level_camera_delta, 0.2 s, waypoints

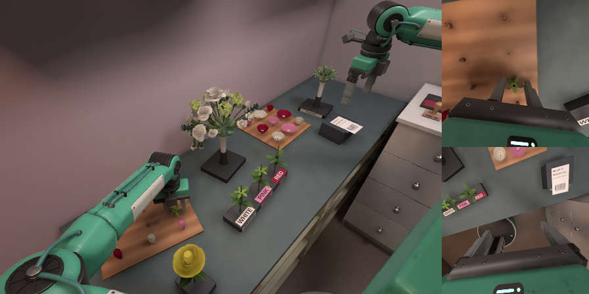R 408 352 639, 0 100 0, 81 0 59, 110. L -170 656 447, 0 100 1, 99 -1 17, 41. Base. Camera 687, -2 65 76, 100 3 0

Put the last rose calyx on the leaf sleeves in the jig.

R500500500500500500500 L500490500501500499495 B500500500
